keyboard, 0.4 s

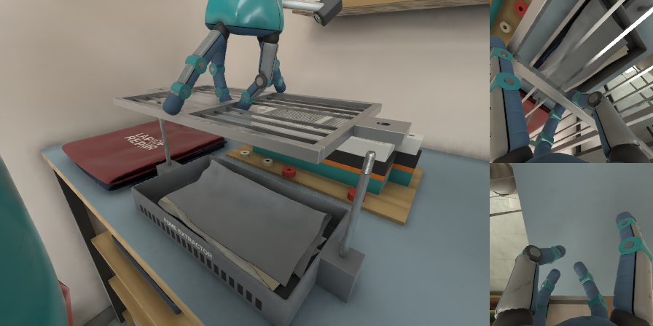R 313 21 43, 0 100 0, 100 0 10, 20, tips 0 -20 123, 75 0 122, 0 14 124, -32 0 123. L -7 61 286, -9 99 6, 76 11 -64, 9, tips 0 4 123, 93 0 111, 0 -18 125, -96 0 108. Base. Head 47 27. Camera 250, 0 45 89, 100 0 0

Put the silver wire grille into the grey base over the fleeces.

L> a5 f2 s6 x9
